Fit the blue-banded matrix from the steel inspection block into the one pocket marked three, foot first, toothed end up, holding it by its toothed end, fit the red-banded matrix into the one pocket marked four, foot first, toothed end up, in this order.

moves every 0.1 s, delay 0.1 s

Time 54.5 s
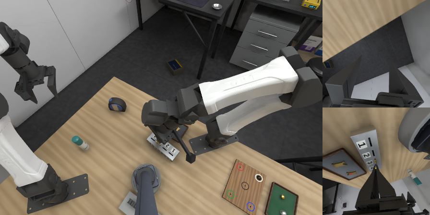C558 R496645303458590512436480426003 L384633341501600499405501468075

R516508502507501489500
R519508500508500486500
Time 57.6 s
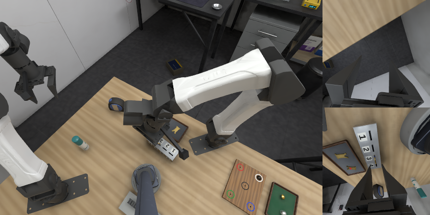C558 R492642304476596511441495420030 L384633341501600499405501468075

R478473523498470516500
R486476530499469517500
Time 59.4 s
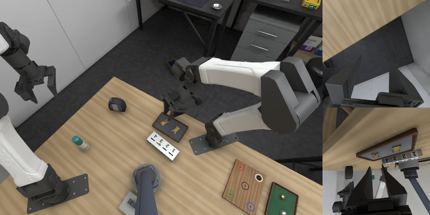C558 R503646329436566460552499414030 L384633341501600499405501468075

R497517493498503501500
R497518494497501501500
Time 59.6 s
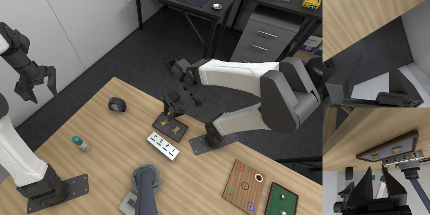C558 R503649328435565461550498413030 L384633341501600499405501468075

R498515496
R499512497498500500500
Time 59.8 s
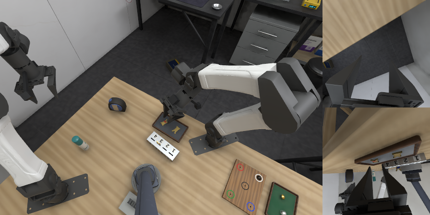C558 R502651328435565461549498413030 L384633341501600499405501468075

R501509496
R502508496498500499500
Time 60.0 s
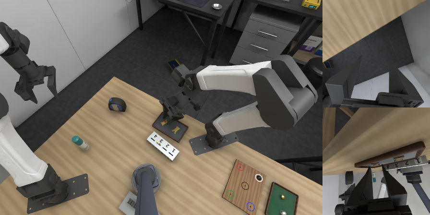C558 R502653328435565461549497413030 L384633341501600499405501468075

hold
R502506496
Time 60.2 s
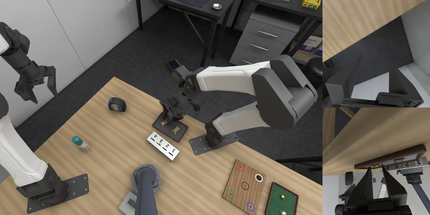C558 R502654328434564461549498413030 L384633341501600499405501468075

hold
hold
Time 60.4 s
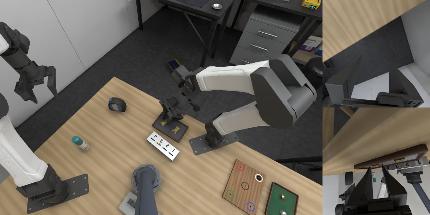C558 R502654327434564460550497413030 L384633341501600499405501468075

R504506497499500497471
hold
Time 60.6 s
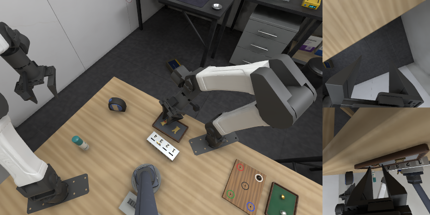C558 R502654328434564460549497413030 L384633341501600499405501468075

hold
hold
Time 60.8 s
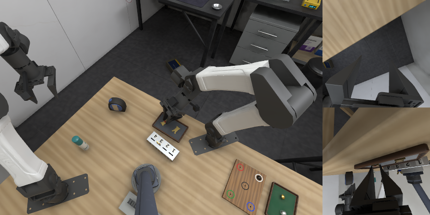C558 R502654327434564460550497413014 L384633341501600499405501468075

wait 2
R500498499500500499500
R497491501500500501500
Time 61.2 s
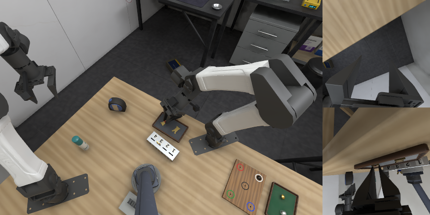C558 R502654327434564460550497413013 L384633341501600499405501468075

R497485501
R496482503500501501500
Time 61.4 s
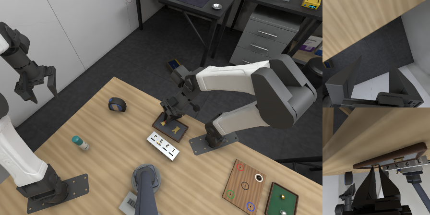C558 R502653327434564460550496413013 L384633341501600499405501468075

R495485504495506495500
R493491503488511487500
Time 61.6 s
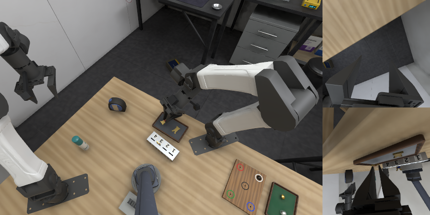C558 R501650327434564460549496413014 L384633341501600499405501468075

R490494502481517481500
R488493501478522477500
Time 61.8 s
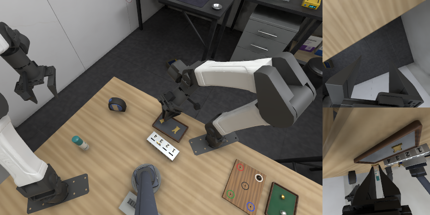C558 R499648328438567459537479410014 L384633341501600499405501468075

R488492500477524476500
R488491498477525475500
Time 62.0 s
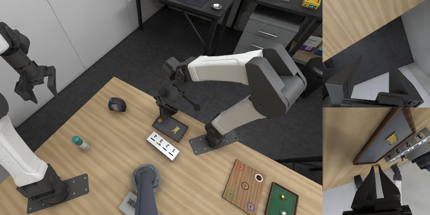C558 R498647328440569459523465409013 L384633341501600499405501468075

R488492495477526475500
R488491492478528475500
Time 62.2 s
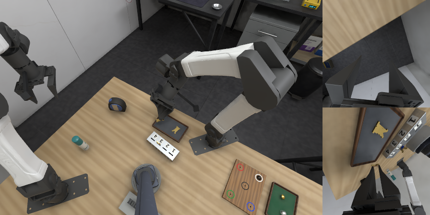C558 R495646327446572457497447415013 L384633341501600499405501468075

R489491491479529475500
R490491490480529475500
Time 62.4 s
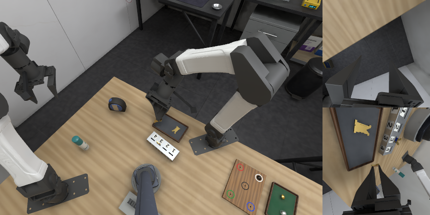C558 R494644325448574457479440423013 L384633341501600499405501468075

R490492489480529474500
R490492488481530474500
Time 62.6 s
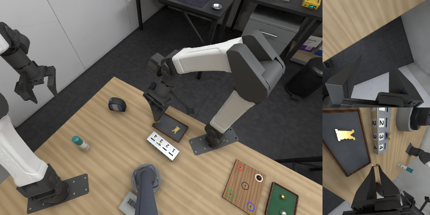C558 R492643323452576456456436438013 L384633341501600499405501468075

R491492488482530474500
R492492488483531475500
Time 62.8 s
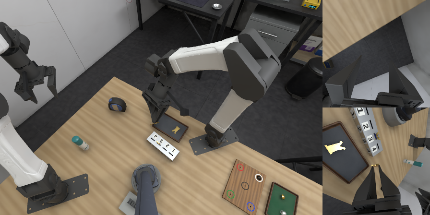C558 R490641320457578455430440461013 L384633341501600499405501468075

R495493485484531474500
R497495483485532474500
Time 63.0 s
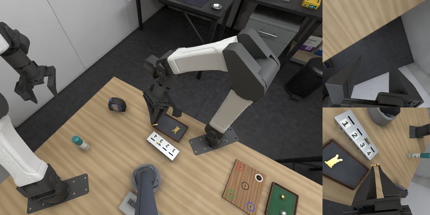C558 R489640319460580455419446478013 L384633341501600499405501468075

R499496481486532474500
R501497481486532474500
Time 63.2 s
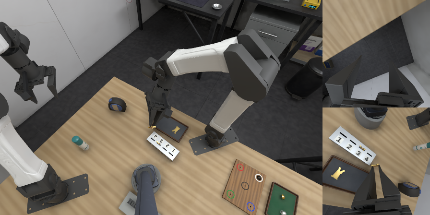C558 R488639316464582455409459500013 L384633341501600499405501468075

R504499481487532473500
R506502482488532474500
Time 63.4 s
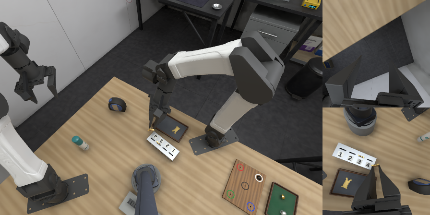C558 R488638312468583454406476522013 L384633341501600499405501468075

R507505485490530476500
R508507489492526479500
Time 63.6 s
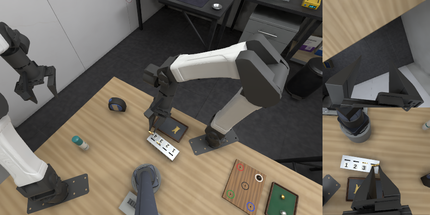C558 R489639309472584454410493543013 L384633341501600499405501468075

R508507493495519484500
R507506496497513489500
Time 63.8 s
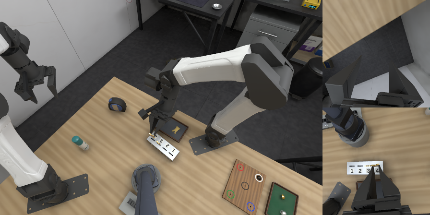C558 R490640307476585454419509558013 L384633341501600499405501468075

R505504497498507493500
R504502498
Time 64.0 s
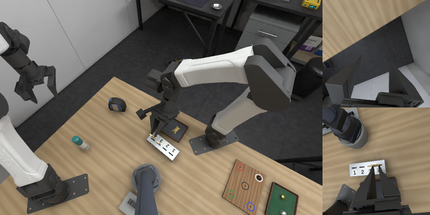C558 R490641307477586454423513563013 L384633341501600499405501468075

R504501498500501498500
hold
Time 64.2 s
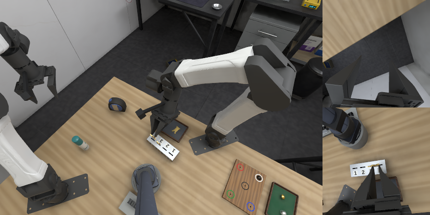C558 R490641307477586454423513563013 L384633341501600499405501468075

hold
R499507503499503496500
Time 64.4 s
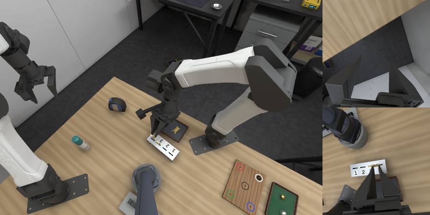C558 R491641307477586454424513563013 L384633341501600499405501468075

R496513506498505493500
R498516504497504493500
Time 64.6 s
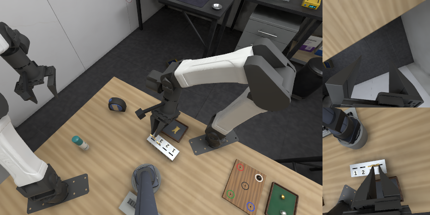C558 R490643308479586453426517565013 L384633341501600499405501468075

R501514501498502495500
R502510500
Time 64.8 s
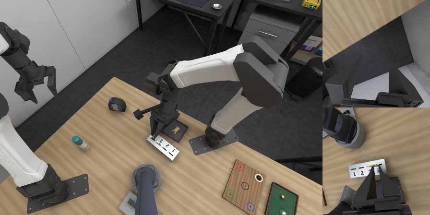C558 R490645308481586452427520565013 L384633341501600499405501468075

R502509500
hold
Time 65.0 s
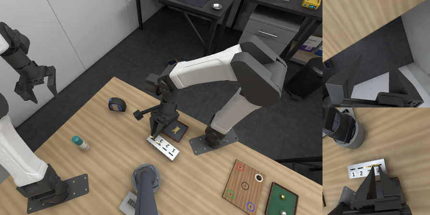C558 R490646308481586452427520565013 L384633341501600499405501468075

hold
R501506498499500498500
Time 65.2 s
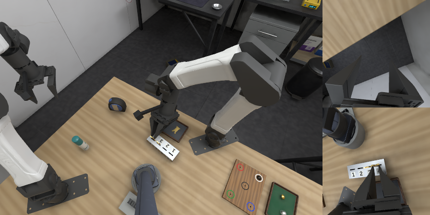C558 R490646308481586452427520565013 L384633341501600499405501468075

R499505497498500499500
R496504501498501501500
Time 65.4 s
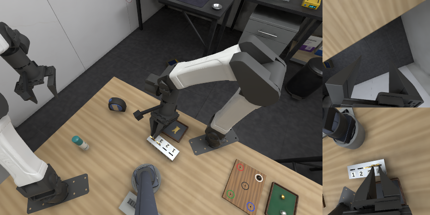C558 R490646307481585451427521565013 L384633341501600499405501468075

R494503506499502503500
R493503507497503505500
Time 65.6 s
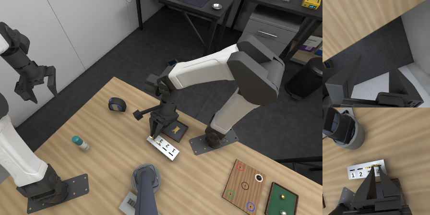C558 R489646308480585450427521565013 L384633341501600499405501468075

R492504509496503508500
R492504511497502511500
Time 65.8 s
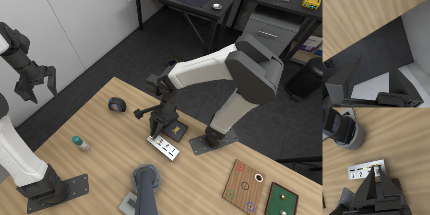C558 R489646308477582447428523566013 L384633341501600499405501468075

R492503512501500512500
R494503511506503511500
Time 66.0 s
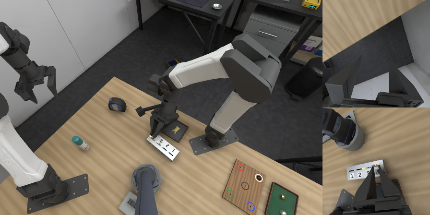C558 R489646309473579445426520565013 L384633341501600499405501468075

R496505511509505510500
R499510507510501509500
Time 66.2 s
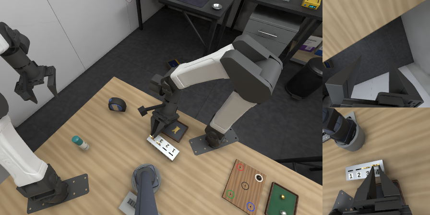C558 R489647309470579446427517566013 L384633341501600499405501468075

R503514503509496505500
R505513502506500502500
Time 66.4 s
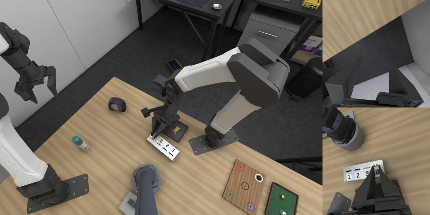C558 R489648309466579449425510565013 L384633341501600499405501468075

R506511503503505500500
R506511504501503499500
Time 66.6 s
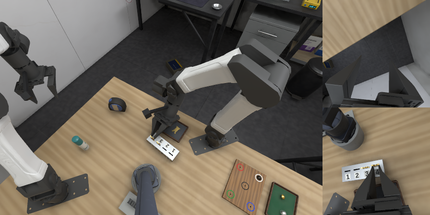C558 R489648309463578450426507567013 L384633341501600499405501468075

R505510505500499498500
hold
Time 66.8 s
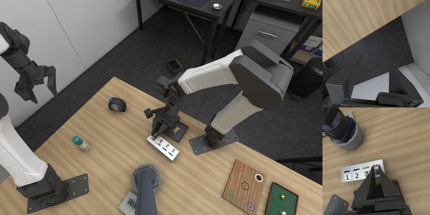C558 R490648309462577449426507567013 L384633341501600499405501468075

hold
hold
